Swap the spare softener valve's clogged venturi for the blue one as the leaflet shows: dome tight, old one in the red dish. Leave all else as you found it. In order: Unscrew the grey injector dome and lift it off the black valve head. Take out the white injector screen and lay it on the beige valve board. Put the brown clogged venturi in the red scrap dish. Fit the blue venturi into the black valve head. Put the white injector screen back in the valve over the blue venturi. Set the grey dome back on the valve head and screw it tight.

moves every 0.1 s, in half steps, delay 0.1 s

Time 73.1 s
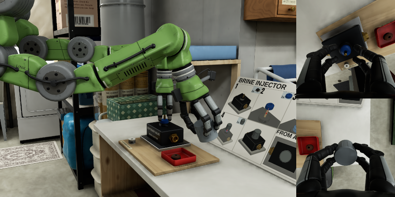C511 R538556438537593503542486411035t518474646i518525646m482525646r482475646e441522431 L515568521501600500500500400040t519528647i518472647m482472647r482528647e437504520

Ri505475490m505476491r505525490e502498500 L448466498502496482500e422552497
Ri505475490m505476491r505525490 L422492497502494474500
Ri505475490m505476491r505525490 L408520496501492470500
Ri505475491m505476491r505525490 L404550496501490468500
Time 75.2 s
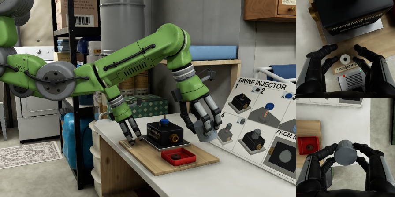C511 R538556438537593503542486411035t518474646i518525646m482525646r482475646e441522431 L485591519543590504511499401040t519528647i518472647m482472647r482528647e381537519

Ri505475491m505476491r505525490 Lt500494500i500506500m500506500r500494500
Ri505475490m505476491r505525490 Lt500490500i500510500m500510500
Ri505475490m505476491r505525490 Lt500495500i500505500m500505500r500494500
Ri505475490m505476491r505525490 Lt500495500i500505500m500505500r500494500
Ri505475491m505476491r505525490 Lt500497499i500504499m500504499r500495499
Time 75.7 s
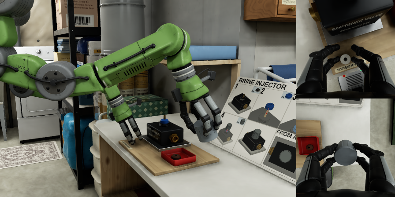C511 R538556438537593503542486411035t518474646i518525646m482525646r482475646e441522431 L485591519543590504511499401025t519520647i518479647m482479647r482523647e381537519

Ri505475491m505476491r505525490 Lt500492497i500511496m500511496r500489496
Ri505475491m505476491r505525490 Lt500488495i500518493m500518493r500482493
Ri505475490m505476491r505525490 Lm500518493r500482493
Ri505475490m505476491r505525490 L500490500t500495498i500508497m500516494r500484494
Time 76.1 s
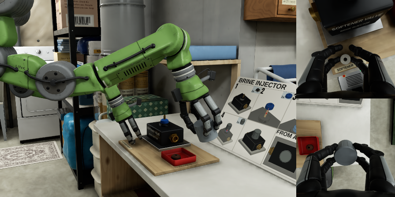C511 R538556438537593503542486411035t518474646i518525646m482525646r482475646e441522431 L485591519543590504511499401008t519513644i518488644m482481646r482519646e381537519

Ri505475491m505476491r505525490 L500476500t500509504i500488505m500502500r500498500
Ri505475491m505476491r505525490 L504454500m500502501r500498501
Ri505475491m505476491r505525490 L512432501500504500500
Ri505475490m505476491r505525490 L530418503500506500500m500504500r500496500
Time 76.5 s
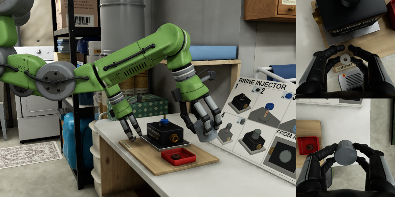C511 R538556438537593503542486411035t518474646i518525646m482525646r482475646e441522431 L486586519543590504511499401012t519515645i518487645m482480647r482520647e382536519

Ri505475490m505476491r505525490 L550416506500506500500r500495499
Ri505475491m505476491r505525490 L566422508500506500500m500505499
Ri505475491m505476491r505525490 L576430506500506500500r500495498
Ri505475491m505476491r505525490 L580442505502506500500m500506498r500494498
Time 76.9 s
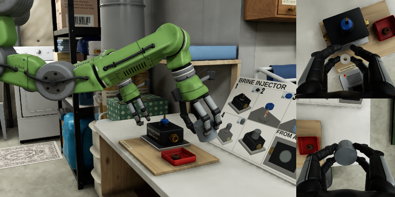C511 R538556438537593503542486411035t518474646i518525646m482525646r482475646e441522431 L495570520543590502507499400019t519518646i518483646m482480648r482520648e393530519

Ri505475490m505476491r505525490 L582450507502506500500
Ri505475490m505476491r505525490 L576464506500506500500m500507498r500494498
Ri505475491m505476491r505525490 L564484505m500507498r500493498
Ri505475491m505476491r505525490 L542500504500502498500
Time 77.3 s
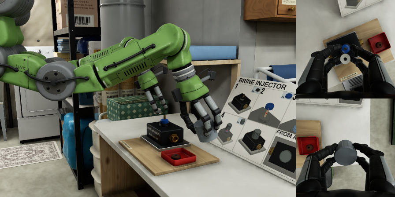C511 R538556438537593503542486411035t518474646i518525646m482525646r482475646e441522431 L513560521543590501503500400019t519518646i518483646m482480648r482520647e411522520

Ri505475491m505476491r505525490 L518504504500502498500m500508497
Ri505475490m505476491r505525490 Lr500492497
Ri505475490m505476491r505525490 Lm500509497
Ri505475491m505476491r505525490 Lm500509497
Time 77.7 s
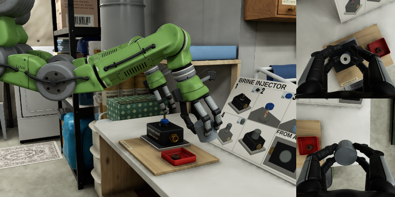C511 R538556438537593503542486411035t518474646i518525646m482525646r482475646e441522431 L519560521543590501501500400019t519518646i518483646m482480647r482520647e416521520

Ri505475491m505476491r505525490 Lr500491497
Ri505475491m505476491r505525490
Ri505475490m505476491r505525490 L496500500m500510496
Ri505475490m505476491r505525490 L494504499r500490497
